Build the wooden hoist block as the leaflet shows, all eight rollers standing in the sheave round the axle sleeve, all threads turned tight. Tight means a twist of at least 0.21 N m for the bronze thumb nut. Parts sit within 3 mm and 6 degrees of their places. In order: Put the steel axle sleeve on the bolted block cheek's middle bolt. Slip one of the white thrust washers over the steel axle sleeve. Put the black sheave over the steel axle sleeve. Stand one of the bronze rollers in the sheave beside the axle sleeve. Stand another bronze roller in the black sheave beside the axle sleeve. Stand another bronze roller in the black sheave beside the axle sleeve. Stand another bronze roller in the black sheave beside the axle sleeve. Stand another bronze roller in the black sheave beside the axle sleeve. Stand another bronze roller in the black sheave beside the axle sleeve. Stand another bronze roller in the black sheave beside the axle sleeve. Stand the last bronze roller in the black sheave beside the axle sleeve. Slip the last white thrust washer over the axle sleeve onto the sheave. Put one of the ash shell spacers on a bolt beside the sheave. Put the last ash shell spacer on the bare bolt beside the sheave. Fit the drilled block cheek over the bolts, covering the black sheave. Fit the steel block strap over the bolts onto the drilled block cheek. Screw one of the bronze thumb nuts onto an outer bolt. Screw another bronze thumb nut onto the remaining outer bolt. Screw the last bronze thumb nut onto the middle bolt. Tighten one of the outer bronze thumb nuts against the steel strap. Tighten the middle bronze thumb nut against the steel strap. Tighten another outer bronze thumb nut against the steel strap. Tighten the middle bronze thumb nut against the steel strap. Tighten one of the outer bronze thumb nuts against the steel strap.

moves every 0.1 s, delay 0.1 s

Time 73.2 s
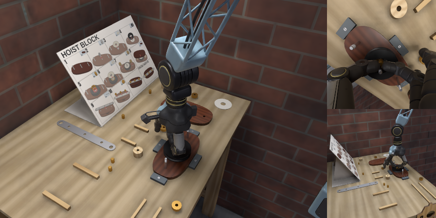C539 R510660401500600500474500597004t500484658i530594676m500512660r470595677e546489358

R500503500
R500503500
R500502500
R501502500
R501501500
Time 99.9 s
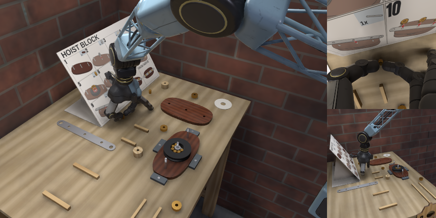C539 R465667447490599510573500568004t500484658i530607671m500511660r470610669e521528362

R521483495500492500500i500496502
R535482490500487500500i500501499r500497502e518464499
R542481486500484500500i500502499r500497502e523459500
R543483481500483499500i500498501r500498501e526457503
R542485478500483499500i500498501e528458504
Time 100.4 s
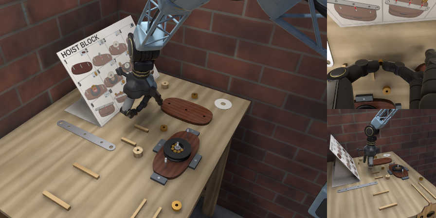C539 R482657441487599508554500584004t500484658i530606672m500511660r470604673e532508363

R542486475499483499500i500500499e529461503
R540487471499482499500i500499500r500498501
R538488469500482499500i500496502
R536489467500483499500i500494503r500497501
R534491464499483499500
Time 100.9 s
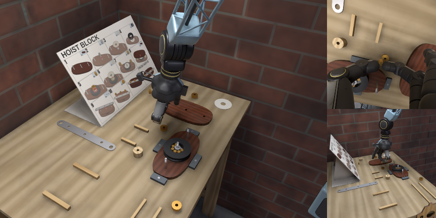C539 R504650425485599504523499597004t500484658i530600674m500511660r470601674e549488365

R531494462499483498500i500496502r500497501
R528497461499483499500i500496501r500496502
R522504463499484499500
R517511469499487499500t500506497m500493496r500496502
R509516481499493499500
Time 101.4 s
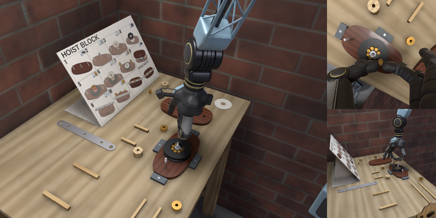C539 R518651405485599500493499600004t500484658i530595676m500511660r470596676e561478367

R503515493e493507509
R501509499e494506505
Re498502502
R500500500
hold
